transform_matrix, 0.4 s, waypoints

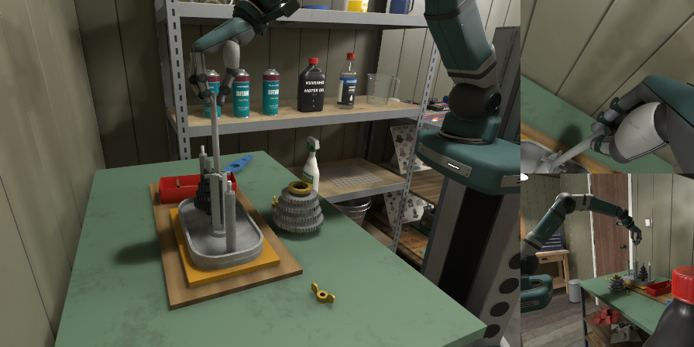R 732 200 1087, 7 12 -99, 99 13 9, 1, tips 15 37 124, 25 55 126, 7 53 125. Camera 716 764 1176, -11 -92 -38, -99 12 1
matrix: -0.141 0.988 0.070 0.732 0.984 0.132 0.117 0.200 0.106 0.085 -0.991 1.087; gripper: 0.001; thumb: 0.015 0.037 0.124; index: 0.025 0.055 0.126; middle: 0.007 0.053 0.125

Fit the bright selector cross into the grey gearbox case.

matrix: -0.150 0.986 0.069 0.729 0.983 0.141 0.118 0.206 0.106 0.085 -0.991 1.074; gripper: 0.000; thumb: 0.020 0.048 0.120; index: 0.022 0.044 0.122; middle: 0.007 0.052 0.124
